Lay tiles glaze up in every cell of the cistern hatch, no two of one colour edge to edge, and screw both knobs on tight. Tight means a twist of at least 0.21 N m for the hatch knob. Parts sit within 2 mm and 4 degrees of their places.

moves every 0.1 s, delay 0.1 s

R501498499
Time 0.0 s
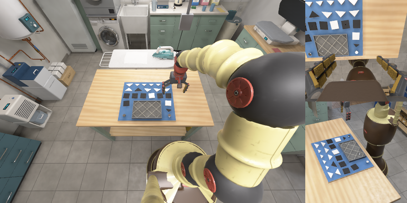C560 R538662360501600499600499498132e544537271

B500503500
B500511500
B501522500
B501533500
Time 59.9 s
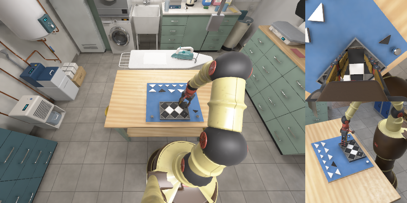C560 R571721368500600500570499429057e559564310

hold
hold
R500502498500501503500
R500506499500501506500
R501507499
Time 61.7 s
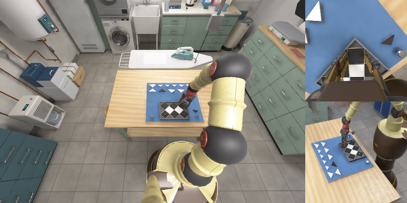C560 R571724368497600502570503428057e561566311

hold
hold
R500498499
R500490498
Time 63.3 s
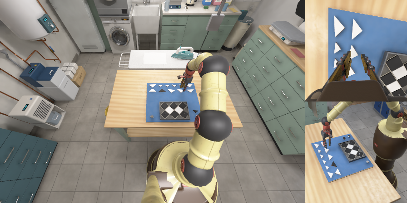C560 R577717417500600499510499400035e562585333

R504505543501517500500
R503508529501512500500
R502509516501507500500
R500506505
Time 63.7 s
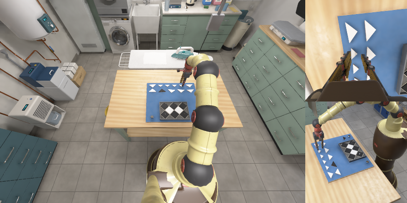C560 R579721430500600498491498400035e563598340

hold
hold
R500498499
R500500500
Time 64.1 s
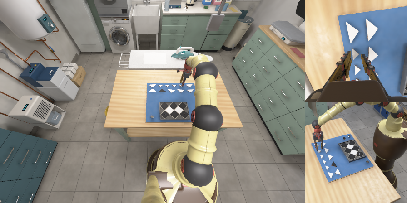C560 R579722431500600499491499400035e563598341

R500506499
R500512499
R500513498
R500511498
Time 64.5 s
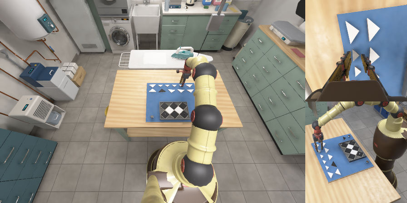C560 R579726431500600499491499400035e563601342

R500506498
R500502499501500500487
hold
hold
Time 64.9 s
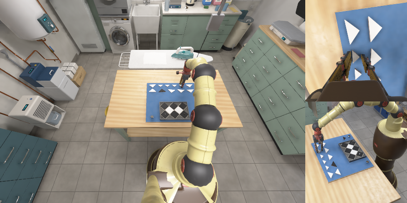C560 R579728431500600500491500400035e563602342

hold
hold
hold
R500497498
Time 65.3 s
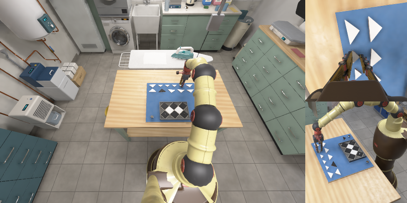C560 R579728431500600500491500400026e563602342

R500488498
R500477497500500500495
R500470489500498500500
R500472476499494500500
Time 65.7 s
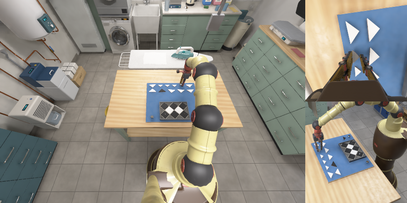C560 R579721429500600500492500400026e563596339

R500481459500490500500
R501492445499486500500
R501499437499484500500
R501499438499484500500
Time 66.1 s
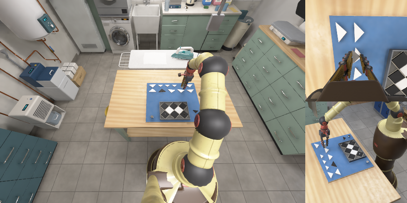C560 R579717410500600501510501401026e563580329

R501499438499484500500
R501499438499484500500
R501499437499484500500
R501499437499483500500
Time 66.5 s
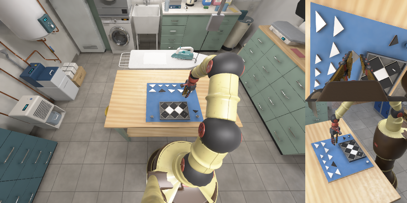C560 R579717384500600501533501406026e563568316

R501499438499483500500
R501499438498484500500
R502499438498484499500
R501500439499484499500
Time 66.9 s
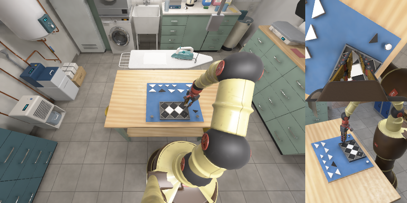C560 R579717359500600500554500416026e562560303

R501502444499486500500
R501505452499488500500
R501507468499491500500
R500508481499495500500
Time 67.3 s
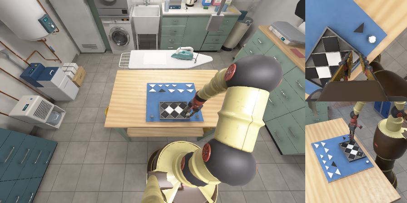C560 R579719340500600500568500427026e563556296

R500505492499498500500
hold
hold
hold
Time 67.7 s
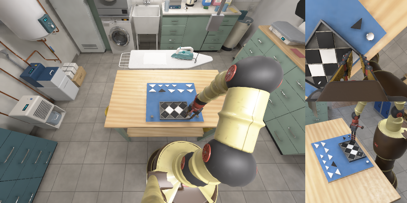C560 R579721338500600499570499428026e563557295

hold
R500502500
R499505502
R499505501
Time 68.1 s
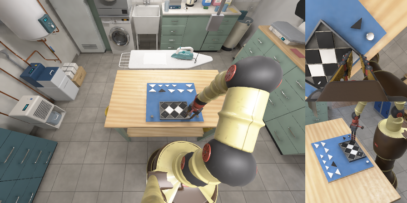C560 R579722339500600499570499428026e564558297

R500503500
R502500498
R502499497
hold
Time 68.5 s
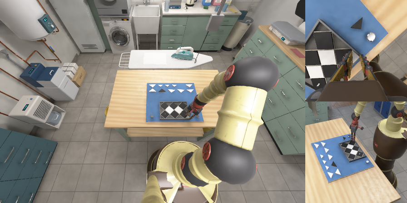C560 R579723338500600499570500428026e564558297

R501499498
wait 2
R501499498500500500515
R501499498500500500506
hold
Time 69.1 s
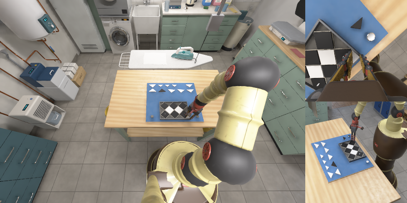C560 R579723338500600500570500429026e565558297

Re501501509
hold
hold
R500495500
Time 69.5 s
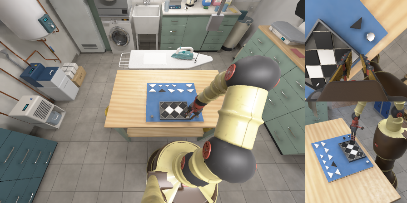C560 R579723338500600500570500428032e565558298

R500488499
R501484504500502500517
R503484513500504500500
R507488528500508500500
